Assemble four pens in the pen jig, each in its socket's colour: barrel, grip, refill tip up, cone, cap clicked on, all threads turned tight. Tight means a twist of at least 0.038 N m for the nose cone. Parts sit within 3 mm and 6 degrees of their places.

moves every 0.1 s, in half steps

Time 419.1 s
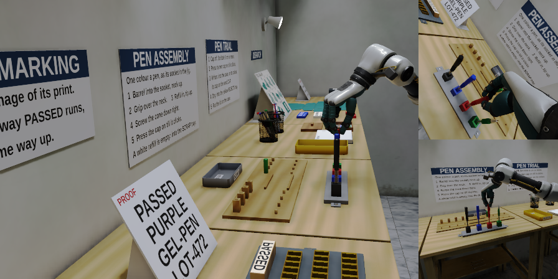C511 R584554554492599507401494485006t515535624i524556625m506557625r490540565l479539559e674537595

Rt501513496i499496498l501500497
R503494499i499494498m500494497r500500497l501500497
R503486499t501510497r500500497
R501484498i498493498l500500498
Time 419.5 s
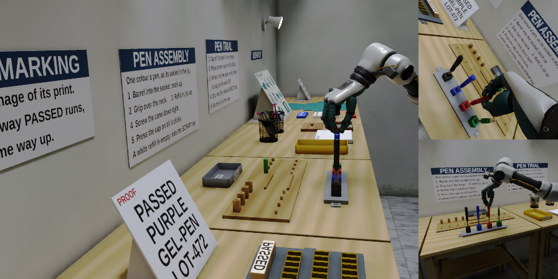C511 R584553554492599507401494485005t515536624i525556625m507557625r490540561l479540555e674537595

R501488498m499494498r500500497l500500498
R501494498
Rr500501497l500501498
hold
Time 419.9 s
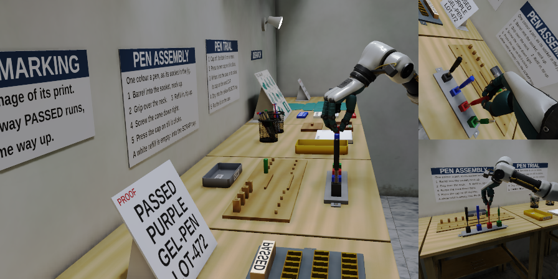C511 R584552554492599507401494485005t515536624i524556625m506556625r490540559l479540553e673537594

hold
Rm500495498r500501498l500501499
hold
hold
Rt500511497i499494498r499502499l500501499
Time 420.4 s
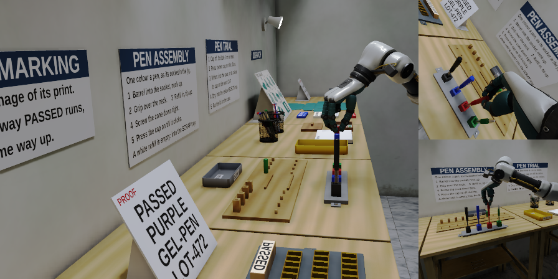C511 R584552554492599507401494485005t515536624i524556625m506556625r490541556l478541552e673537594

R502500497
R502510497
R503514499
R503508499
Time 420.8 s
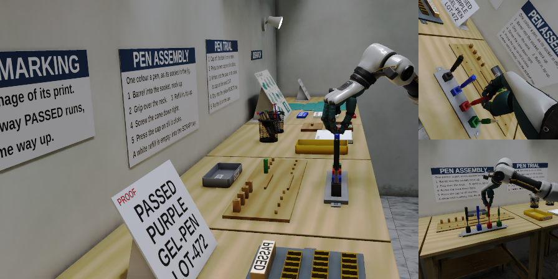C511 R584554554493599507401494485005t515536624i524556625m506556625r490543556l478542551e674537594

hold
R501500498
hold
Rt501509497i499495498m500495498
Rt500504499i499498499m500498499
Rt500499500i500501500m500501500
Rt500497500i500503500m500503500
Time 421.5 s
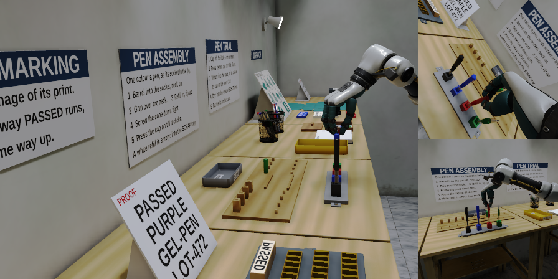C511 R584555554492599507401494485007t515535624i524557625m506557625r490543556l478542551e674537595

Rt500496500i500505500m500505500
Rt500492500i500509500m500509500r500499504l501498502
Rt500495500m500507500l500499503
Ri500504500m500504500r500498507l501498506
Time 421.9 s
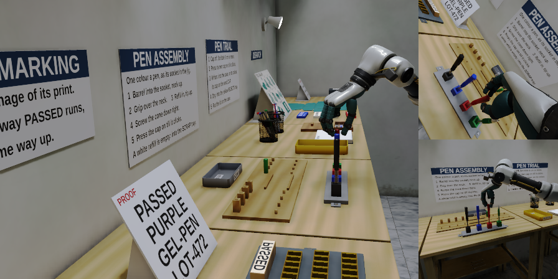C511 R584555554493599508401494485022t515528624i524566625m506566625r490542559l478541553e674537595

R501494498r500500504l500499504
R501480498r500501503
R500462500m500499500r500500502l500500502
R476458515500504500500
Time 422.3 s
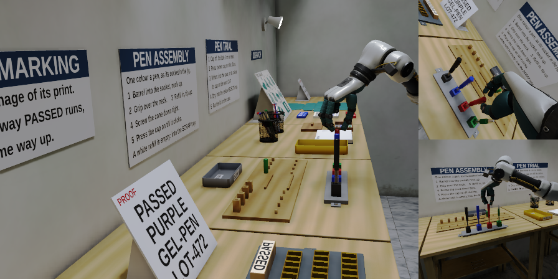C511 R584550554492599507401494485023t515528624i524566625m506566625r490542564l478540557e673537594

R447468537498506499500
R422482552498510499500r500499501l501500501
R415496559497510501500
R414510558497512501500r500499501
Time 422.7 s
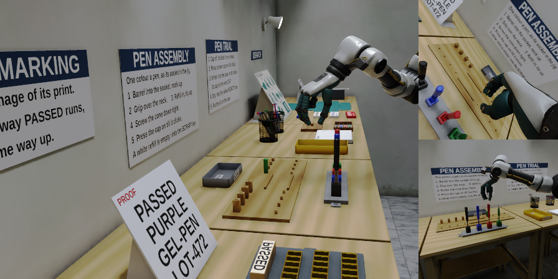C511 R567548565494600506401494492022t515528624i524566625m506565625r490541565l479540559e659530605

R416520557497516501500r500500501l500499501
R421532553496518502500r500500501
R425544551494520501500
R429556549494522501500
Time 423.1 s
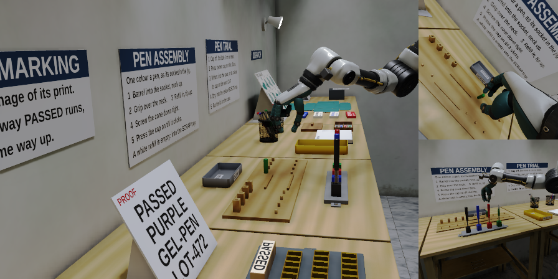C511 R550556576495600504400495505022t515528624i524566625m506565625r490540566l478539559e650524608

R432564548494524501500
R441564542496522502500
R451558534496518502500
R470544521499512502500
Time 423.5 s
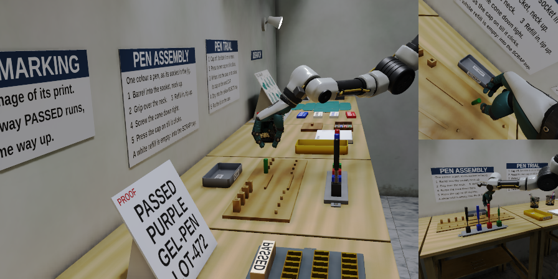C511 R538569584495600501402495519022t515528624i524566625m506565625r490540566l478539559e643521602

R488530507
R501516498
hold
hold
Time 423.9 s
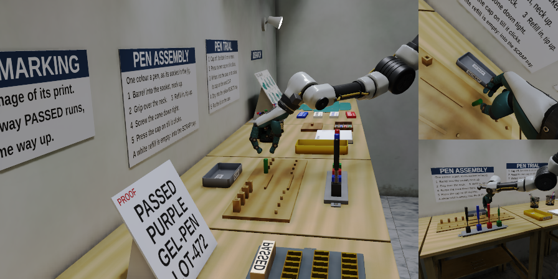C511 R537573585495600502402495521022t515528624i524566625m506565625r490540566l478539559e642521599

hold
hold
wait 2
R503514499
R504532498497500501500
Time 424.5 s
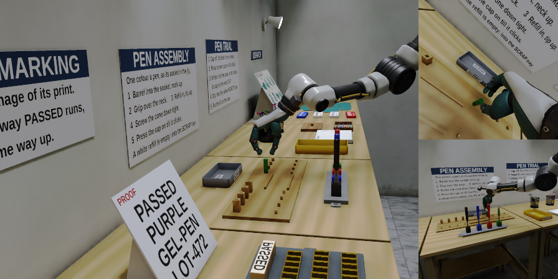C511 R537575585495600502402495521022t515528624i524566625m506565625r490540566l478539559e642521598

R504540498
R501534498
R501520498
R503504499
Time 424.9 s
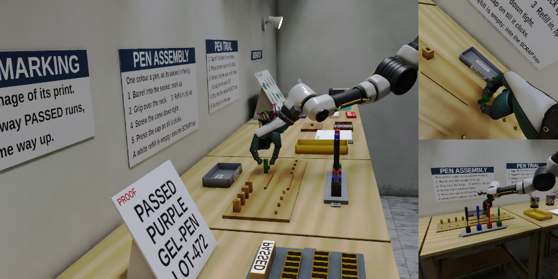C511 R537581584495600500402495521022t515528624i524566625m506565625r490540566l478539559e642521595

hold
hold
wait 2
Rt500505500i500495500m500495500
hold
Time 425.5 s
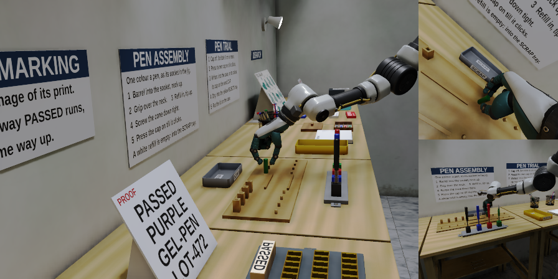C511 R537581584495600500402495521022t515528624i524566625m506565625r490540566l478539559e642521596

Rt500505500i500495500m500495500
Rt500505500i499495500m500495500
Rt500504500i500495500m500495500
Rt500505500i500495500m500494500
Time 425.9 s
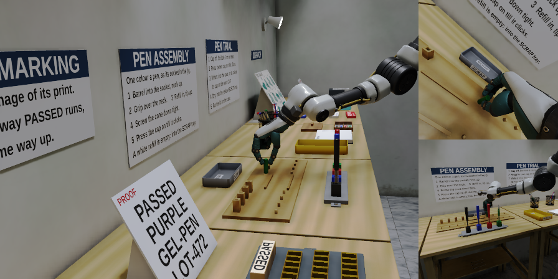C511 R537581584495600500402495521009t515534625i524558626m506558626r490540566l478539559e642521596

Rt500500499i500494500m500500499
Rt500504499i499498500m500498499
Rt501509497i499497498m500496498r500500499l501501499
Rt501511497m500495498r500500497l501500497
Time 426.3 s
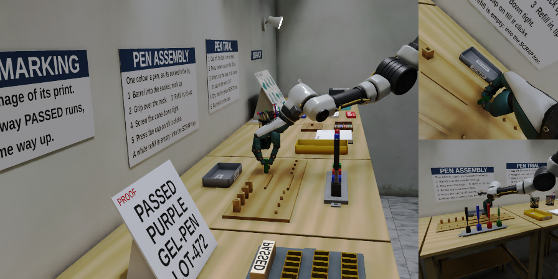C511 R537581584495600500402495521007t515534625i524556626m506557626r490540566l478539559e642521596

R503494499
R503484499i499496499r500500497l501500497
R503474499t501508498r500500497l501501497
R503466499
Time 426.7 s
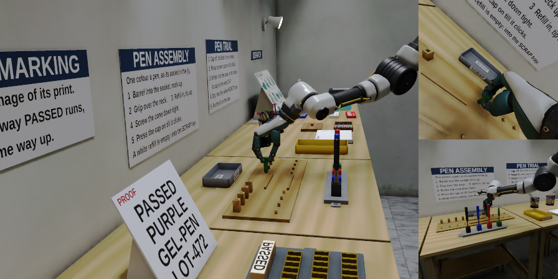C511 R537579584495600500402495521006t515536624i524557626m506556625r490540562l479539556e642521597

R503466499r500500497l500500498
R503476499i499496498r500501497l500500498
hold
hold
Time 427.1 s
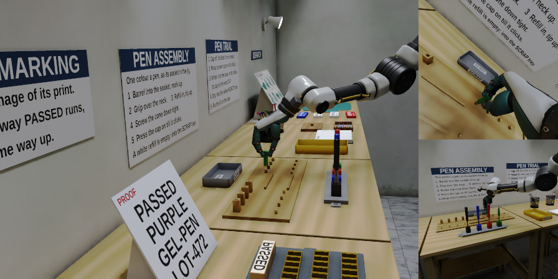C511 R537575584495600500402495521006t515536625i524556625m506556625r490541559l479540553e642521598

Rr500501498l500501499
hold
R509486497
R522470493r499501499l500501499
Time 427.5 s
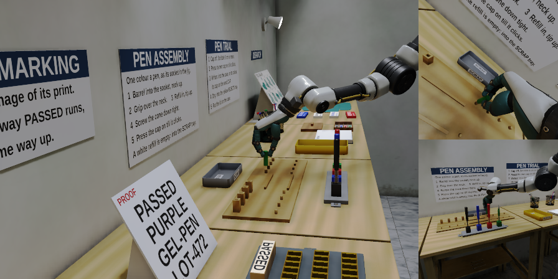C511 R538575584495600500402495521006t515536625i524557625m506556625r490542557l479541552e643521599

R539450488
R557430483
R569416479
R575412478503498499500t501510497i499495499
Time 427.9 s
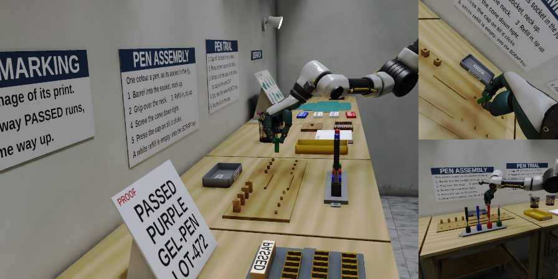C511 R548562581494600501402494521006t515536625i524557625m506556625r490542556l478541551e649524608

R576412476t501512496i499495498m499495498
R577416474i498494498r500501499
R584428472
R594444471
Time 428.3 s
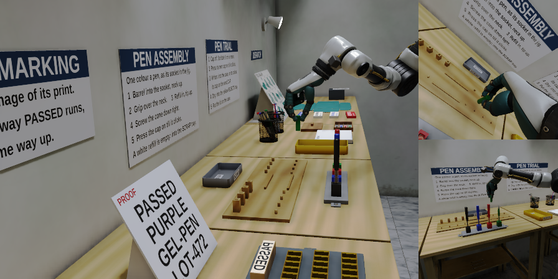C511 R561547577494600502402494520005t515536624i524557625m506556625r490543556l478542551e654525615

R601464467501500498500
R605482464503500499500
R593500468
R568510478
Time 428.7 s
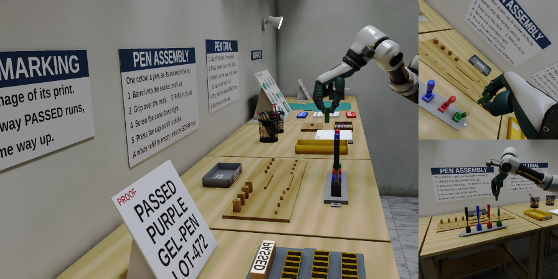C511 R582541572493600503402493520005t515537624i523557625m506556625r490543556l478542551e666532611

R539512485
Rt500509497i499494498
Rt500507498i499495498m501496498
R501498498
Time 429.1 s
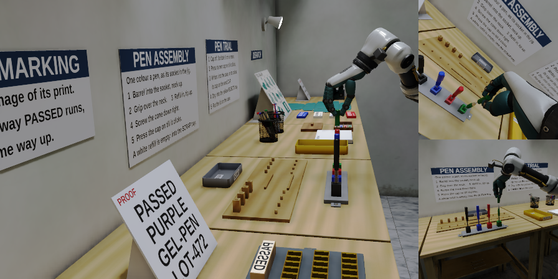C511 R589544570494600503402493520005t515536624i523557625m506556625r490543556l478542551e671534608

hold
hold
hold
hold
hold
